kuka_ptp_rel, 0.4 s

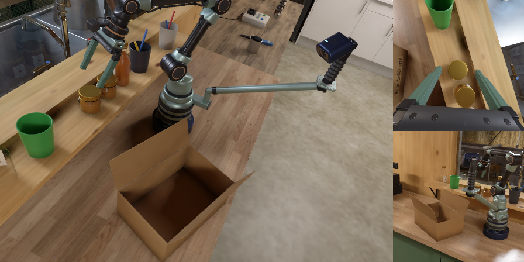R joints 35 -35 129 60 164, 261 -184 1226, 37 -26 -89, -36 -93 12, 80. Camera 857 298 1762, -71 -16 -69, -39 90 20

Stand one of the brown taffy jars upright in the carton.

PTP_REL {A1 0.79, A2 -4.41, A3 8.62, A4 -8.47, A5 7.69}
